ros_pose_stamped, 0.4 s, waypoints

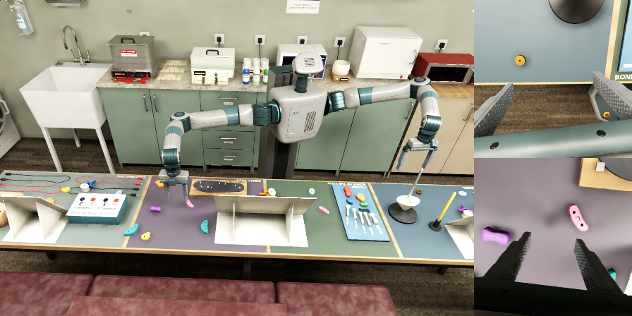R 309 -764 74, 0 1 -100, 41 91 1, 72. L 564 398 167, 0 0 -100, -24 -97 0, 128. Base. Camera 1439 -879 1178, -74 28 -61, 34 94 2
right_pose: {position: {x: 0.3090, y: -0.7641, z: 0.0740}, orientation: {x: -0.212, y: -0.977, z: -0.007, w: 0.001}}
right_gripper: {position: 0.0719}
left_pose: {position: {x: 0.5637, y: 0.3977, z: 0.1674}, orientation: {x: 0.993, y: -0.121, z: 0.002, w: 0.000}}
left_gripper: {position: 0.1280}
base: {forward: 0.0000, left: 0.0000, turn_left: 0.000}

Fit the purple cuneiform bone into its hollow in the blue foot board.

right_pose: {position: {x: 0.2818, y: -0.8764, z: 0.0605}, orientation: {x: -0.212, y: -0.977, z: 0.000, w: 0.000}}
left_pose: {position: {x: 0.5636, y: 0.3978, z: 0.1670}, orientation: {x: 0.993, y: -0.121, z: 0.002, w: 0.000}}
base: {forward: -0.0002, left: 0.0000, turn_left: 0.000}
